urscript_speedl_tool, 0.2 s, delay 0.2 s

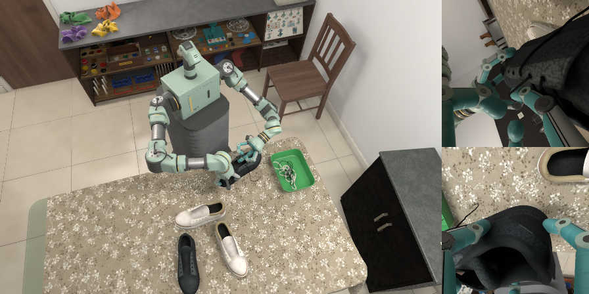R 11 1320 626, 12 98 16, -95 7 29, 88, tips 0 -46 146, 42 25 146, -53 29 146. L 81 1276 701, -73 32 -60, 23 95 22, 10, tips 0 1 147, 16 -10 109, -17 -9 108. Base. Camera 1564, -1 85 52, 100 1 0

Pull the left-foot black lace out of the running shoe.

speedl(in_tool([0.000, 0.000, 0.000, 0.00, 0.00, 0.00]), a=5) # right
rq_move(124) # right
set_thumb([0.000, 0.000, 0.000]) # right
set_index([0.000, 0.000, 0.000]) # right
set_middle([0.000, 0.000, 0.000]) # right
speedl(in_tool([0.013, -0.041, 0.005, 0.22, -0.02, 0.19]), a=5) # left
rq_move(238) # left
set_thumb([0.000, 0.000, 0.000]) # left
set_index([0.000, 0.000, 0.000]) # left
set_middle([0.000, 0.000, 0.000]) # left
set_base([0.000, 0.000, 0.00])
